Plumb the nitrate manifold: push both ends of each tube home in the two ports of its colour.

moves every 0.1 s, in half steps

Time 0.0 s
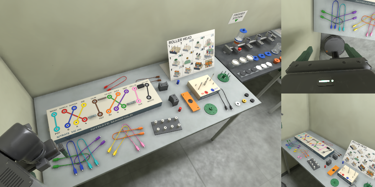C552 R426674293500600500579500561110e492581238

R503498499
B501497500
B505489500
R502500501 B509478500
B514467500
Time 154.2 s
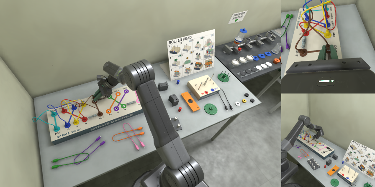C552 R437732410433567469458501591014e504626366

R501506498
R499514497
R498518499
R500520500
R501526498
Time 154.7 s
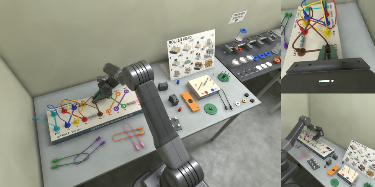C552 R437734410433567469458500591014e504628367

R501534498
R501540498
R499540497
R499540497
R499536497
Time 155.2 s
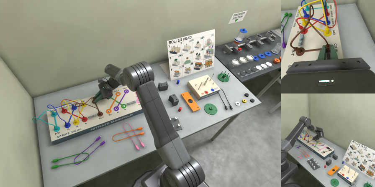C552 R437736410431565468458500591014e503630369

R499518497
R499500497
R501494498
R501494498
hold
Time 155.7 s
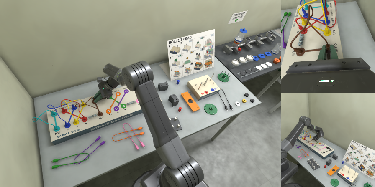C552 R437736410433567469458501591014e503629368

hold
R501496498
R501496498500500500510
hold
hold
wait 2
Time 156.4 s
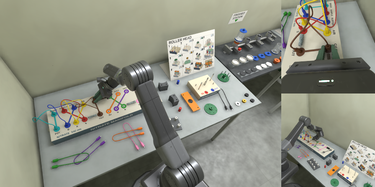C552 R437736410433567469458501591021e503628367

hold
R504498500
R524482503501500498500
R547464506503500493500
R560464496507502481500
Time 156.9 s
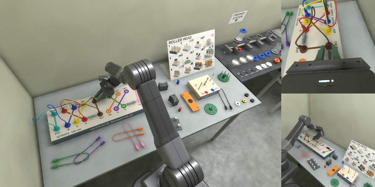C552 R440733410434568469458501591024e506624366

R563474482512504470500
R558486468513502467500
R553496459514502465500
R550502456515502463500
R550502456513502462500
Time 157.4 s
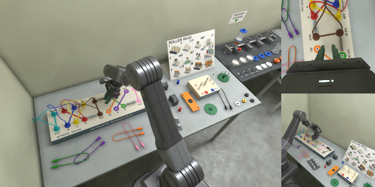C552 R457729402458589480461502592024e508610353

R552502456512502464500
R552502456514502465500
R550504456515504463500
R550504456515504463500
R550504457514502465500
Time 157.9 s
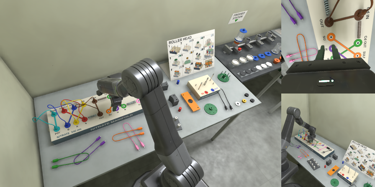C552 R471730390490599493465503594024e506602340

R552504456512502464500
R552504456512502464500
R551506458514502465500
R551506458514504465500
R551508458514504465500
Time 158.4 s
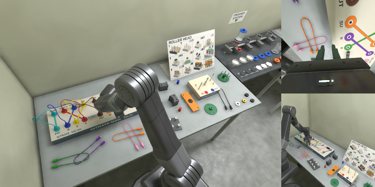C552 R483731380520598504468503595024e502600331

R551510458512502464500
R551512458512502464500
R552514456514504465500
R550516457514504465500
R549518459512504466500
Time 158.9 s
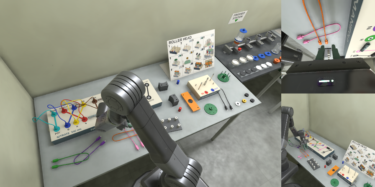C552 R498735367555582515472501596024e491604327

R548520461511502468500
R541518467510502474500
R532516474508502480500
R519510486
hold
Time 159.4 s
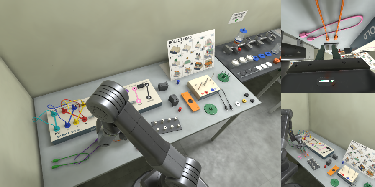C552 R507739360572567520474500596024e481613325

R503498499
R503498499500500500500
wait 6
R503500499
hold
hold
hold
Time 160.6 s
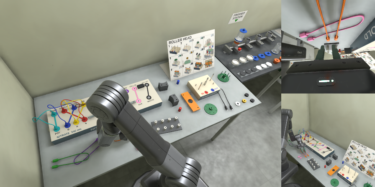C552 R507739359572567520474500596024e481613325

R519514506
R535528510
R537536509
R530540506
R516534502
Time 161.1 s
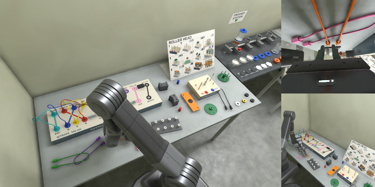C552 R515748361572567520474500597024e479619332

R506524500
R503512499
hold
hold
R502498501499500502476
hold
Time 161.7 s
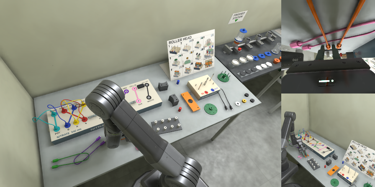C552 R515751361572567520474500596024e477621333

hold
hold
hold
hold
R499470497498498506500
R495438496496498511500
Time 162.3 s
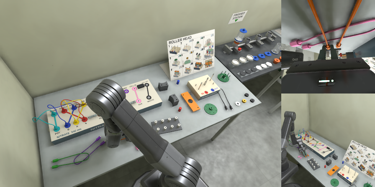C552 R514748362570569519473500596014e479618332

R494424493491498522500
R490424494488498530500
R488426493488498534500
R488432493488498536500
R488434493486496535500
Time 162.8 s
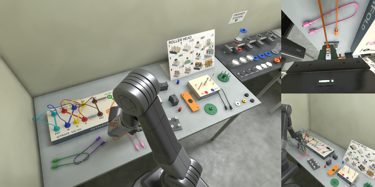C552 R511728360548587513471502596014e505594321

R486434492487496533500
R486434492487498533500
R486434492486498535500
R486434492486496535500
R486434492487496533500
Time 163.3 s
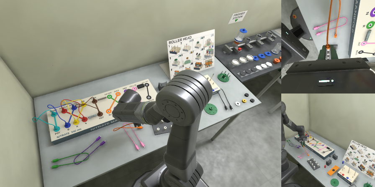C552 R507710358516599502467503594014e531581308

R486434492487498533500
R484434491486498535500
R484434491486496535500
R486434492486496535500
R486434492486496535500
